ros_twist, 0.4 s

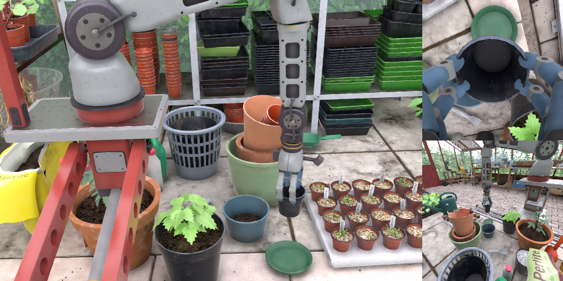R 424 -462 478, 2 0 -100, -94 35 -2, 63, tips 18 -41 146, 18 39 146, -18 36 146, -18 -39 146. Base. Camera -613 -281 1200, 89 4 -46, 2 -100 -5

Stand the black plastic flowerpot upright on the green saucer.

twist: {linear: {x: -0.004, y: -0.002, z: -0.096}, angular: {x: 0.00, y: 0.00, z: 0.00}}
gripper: {position: 0.048}
thumb: {thumb_x: 0.000, thumb_y: 0.000, thumb_z: 0.000}
index: {index_x: 0.000, index_y: 0.000, index_z: 0.000}
middle: {middle_x: 0.000, middle_y: 0.000, middle_z: 0.000}
ring: {ring_x: 0.000, ring_y: 0.000, ring_z: 0.000}
cmd_vel: {linear: {x: 0.000, y: 0.000}, angular: {z: 0.000}}
